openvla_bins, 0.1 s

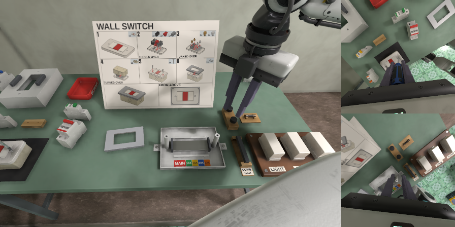R 169 -14 429, 0 67 74, 69 54 -48, 26. L -445 35 378, 0 67 75, 92 30 -27, 25. Base. Head -25 48. Camera 456, 0 -67 -74

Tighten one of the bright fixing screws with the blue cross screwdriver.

128 128 128 128 128 128 52 127 129 130 128 128 128 0 128 128 128 128 128
